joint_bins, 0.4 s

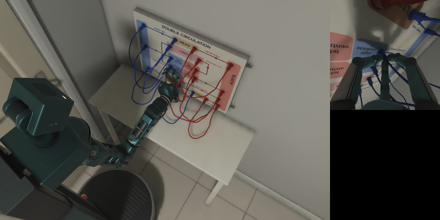R joints 4 13 113 8 -37 -91, 645 71 239, 76 65 5, -65 76 7, 9, tips 0 -14 152, 13 7 153, -8 5 154. Torso joints 515. Base. Camera 30 -455 1262, 37 33 -87, 65 -76 -2

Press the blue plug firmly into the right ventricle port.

127 132 120 127 132 129 0 128 133 126 122 125 125 132 125 124 128 128 128 128
